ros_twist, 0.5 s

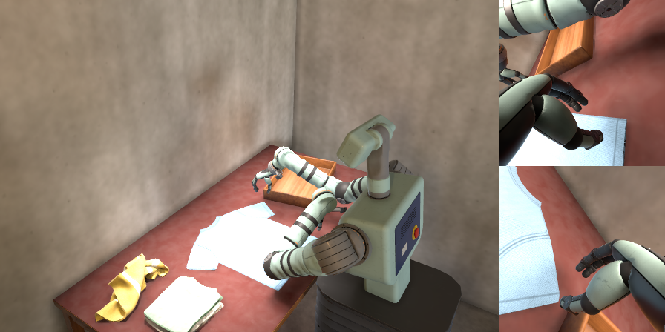R 634 -243 82, -1 0 -100, 97 25 -1, 40, tips 13 13 104, 18 66 105, 3 66 105. L 319 -156 84, -1 0 -100, -71 70 1, 40, tips 12 -13 104, 18 -65 105, 4 -66 105. Base. Camera -288 1127 1151, 51 -70 -50, -82 -58 -2

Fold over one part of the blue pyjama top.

right_twist: {linear: {x: 0.000, y: -0.001, z: -0.056}, angular: {x: 0.00, y: 0.00, z: 0.00}}
right_gripper: {position: 0.040}
right_thumb: {thumb_x: 0.000, thumb_y: 0.000, thumb_z: 0.000}
right_index: {index_x: 0.000, index_y: 0.000, index_z: 0.000}
right_middle: {middle_x: 0.000, middle_y: 0.000, middle_z: 0.000}
left_twist: {linear: {x: 0.000, y: 0.000, z: -0.059}, angular: {x: 0.01, y: -0.01, z: 0.00}}
left_gripper: {position: 0.040}
left_thumb: {thumb_x: 0.000, thumb_y: 0.000, thumb_z: 0.000}
left_index: {index_x: 0.000, index_y: 0.000, index_z: 0.000}
left_middle: {middle_x: 0.000, middle_y: 0.000, middle_z: 0.000}
cmd_vel: {linear: {x: 0.000, y: 0.000}, angular: {z: 0.000}}
